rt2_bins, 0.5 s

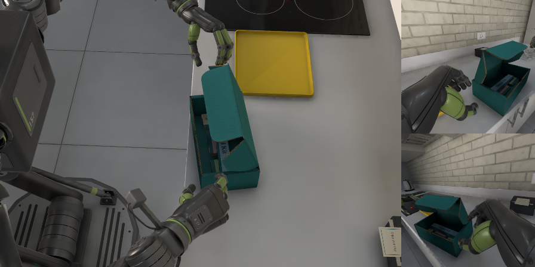R 495 -206 154, -2 79 -61, 89 29 35, 26, tips 15 18 124, 15 76 125, 6 44 74, -10 40 66, -21 39 60. L 488 173 110, 10 -66 -74, -91 25 -34, 41, tips 15 -20 124, 21 -75 125, 4 -76 125, -13 -78 122, -28 -80 109. Base. Camera 506 -711 1023, -2 58 -81, 100 5 0

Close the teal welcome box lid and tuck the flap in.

0 179 131 140 129 135 166 185 128 128 128 128 128 128 128 128 128 128 128 128 128 128 128 156 117 150 106 139 123 130 128 132 129 128 126 128 128 126 128 128 128 128 128 128 128 128 128 128
